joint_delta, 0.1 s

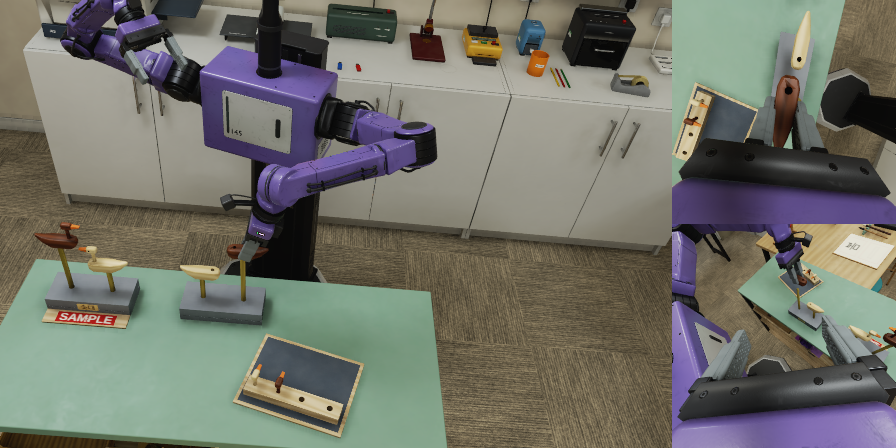R joints 149 78 92 124 116 88 -25, 311 -153 1283, 34 73 -59, 90 -44 -2, 94. L joints 125 48 63 101 98 81 -52, 523 150 1016, 10 -32 -94, -96 -29 0, 26. Torso joints 696. Base. Camera 1422 572 2015, -72 -18 -67, -32 94 9

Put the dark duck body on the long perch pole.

L501499504532497486535474 B500500500
